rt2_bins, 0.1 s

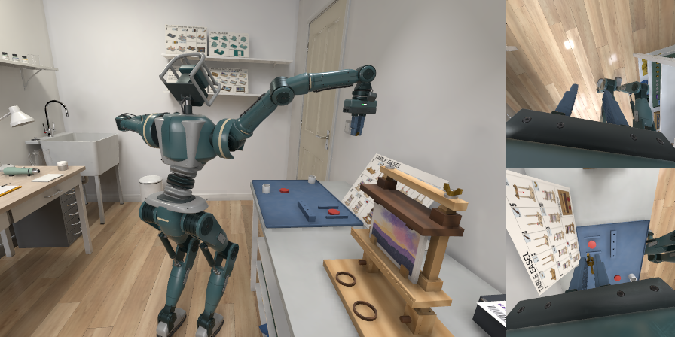R 116 -730 394, 0 0 -100, -63 78 0, 13. L 329 333 166, -1 0 -100, 0 -100 0, 46. Base. Camera -930 -775 514, 88 40 -28, 42 -91 3

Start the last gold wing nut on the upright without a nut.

0 128 128 128 128 128 128 255 128 128 128 128 128 128 149 117 122 126
